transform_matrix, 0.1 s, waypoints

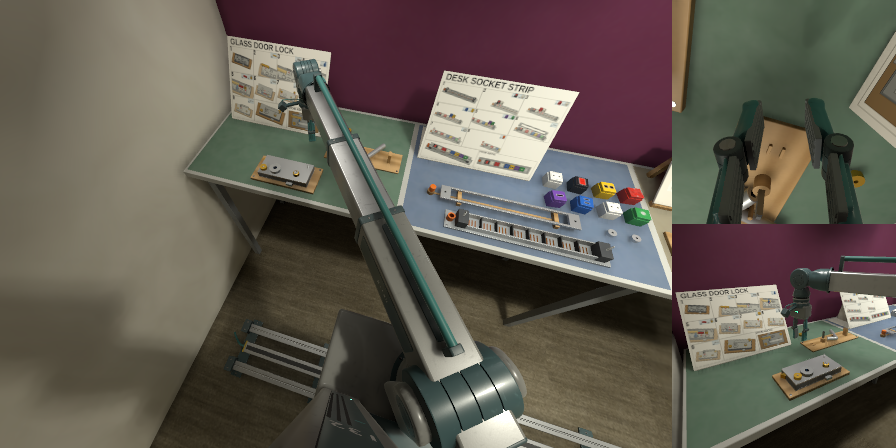R 750 504 964, 0 0 -100, 93 37 0, 31. Camera 19 189 1642, 48 14 -86, 29 -96 0
matrix: -0.366 0.931 -0.005 0.750 0.931 0.366 0.004 0.504 0.005 -0.003 -1.000 0.964; gripper: 0.031

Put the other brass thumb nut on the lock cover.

matrix: -0.629 0.777 -0.002 0.824 0.777 0.629 -0.003 0.453 -0.001 -0.003 -1.000 0.964
